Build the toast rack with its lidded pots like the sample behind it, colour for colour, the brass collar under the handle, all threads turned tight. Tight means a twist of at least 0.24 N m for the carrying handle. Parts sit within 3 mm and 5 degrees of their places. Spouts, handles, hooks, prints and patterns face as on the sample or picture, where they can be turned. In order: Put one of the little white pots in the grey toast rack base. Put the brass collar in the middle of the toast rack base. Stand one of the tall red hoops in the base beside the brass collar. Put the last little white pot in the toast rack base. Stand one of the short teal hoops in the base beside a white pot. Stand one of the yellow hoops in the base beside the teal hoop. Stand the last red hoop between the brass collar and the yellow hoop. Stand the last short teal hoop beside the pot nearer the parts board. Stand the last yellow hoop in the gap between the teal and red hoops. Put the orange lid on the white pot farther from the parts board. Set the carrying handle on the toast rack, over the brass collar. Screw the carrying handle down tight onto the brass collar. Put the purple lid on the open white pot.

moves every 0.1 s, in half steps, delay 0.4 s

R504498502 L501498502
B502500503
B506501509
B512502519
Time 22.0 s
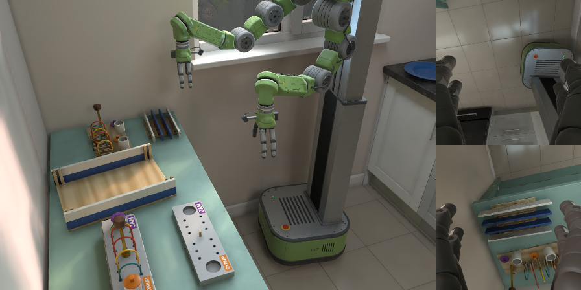C533 R459683672500600500514500401126t518426647i518574647m482574647r482426647e526648700 L540710574500600500486500599126t518574647i518426647m482426647r482574647e598665623

B519503528
B526504538
B531505546
B536506554
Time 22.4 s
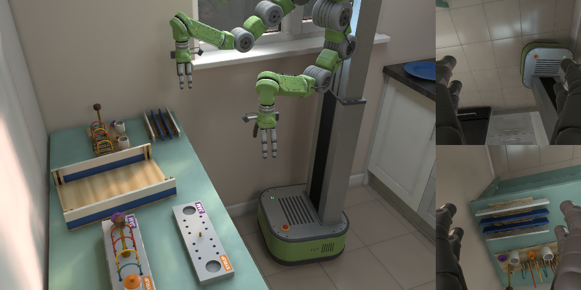C533 R458683667500600500517500401126t518426647i518574647m482574647r482426647e523648697 L541710572500600500483500599126t518574647i518426647m482426647r482574647e597665621

B541507560
B545508567
B548509572
B550510576
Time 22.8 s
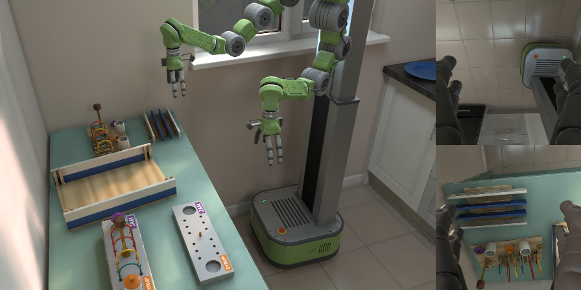C533 R448683642500600500530500405126t518426647i518574647m482574647r482426647e510648680 L543710558500600500470500595126t518574647i518426647m482426647r482574647e592665615

B552511580
B554511582
B555511582
B554511581
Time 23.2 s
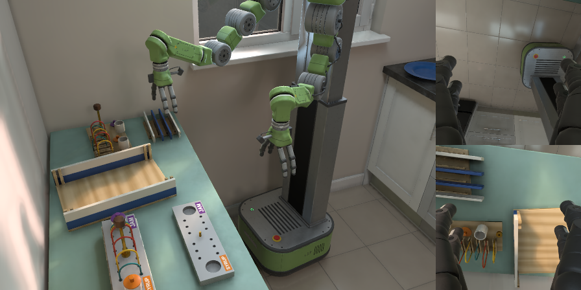C533 R441683600500600500549500413126t518426647i518574647m482574647r482426647e493648649 L552710538500600500451500587126t518574647i518426647m482426647r482574647e588665603

B553511580
B551510578
B549509574
B546509569
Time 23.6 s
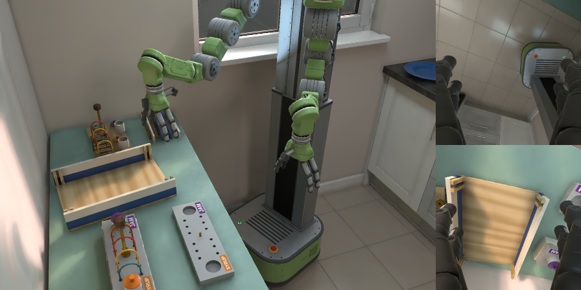C533 R444684549500600500569500428126t518426647i518574647m482574647r482426647e483648611 L567710516500600500431500572126t518574647i518426647m482426647r482574647e586665589

B542508564
B538507557
B533505550
B527504541
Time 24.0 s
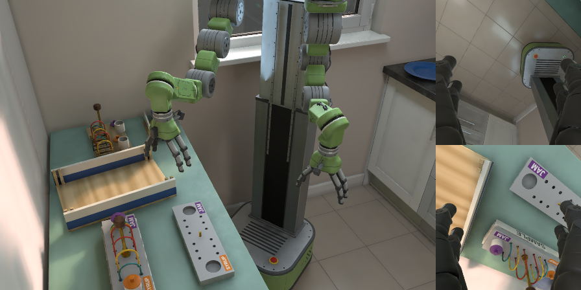C533 R458684506500600500583500445126t518426647i518574647m482574647r482426647e482648574 L585710501500600500417500555126t518574647i518426647m482426647r482574647e587665577

R499494510 B521504533
B516503523
B510501514
L499498505
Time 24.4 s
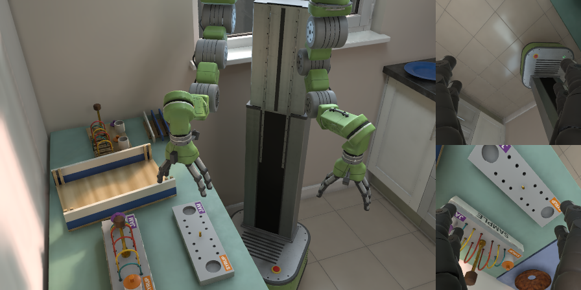C533 R473684478500600501591500458126t518426647i518574647m482574647r482426647e486648550 L599710493500600500409500542126t518574647i518426647m482426647r482574647e589665568

hold
hold
hold
hold
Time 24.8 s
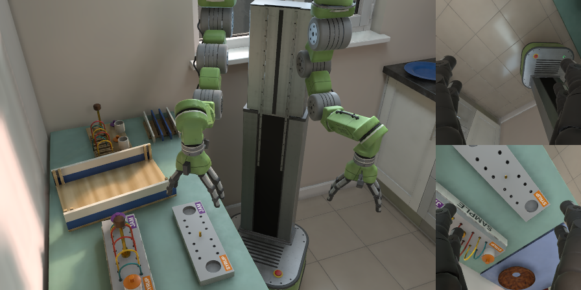C533 R478684470500600500593501463126t518426647i518574647m482574647r482426647e488648542 L604710491500600500407500537126t518574647i518426647m482426647r482574647e590665566

hold
hold
hold
hold
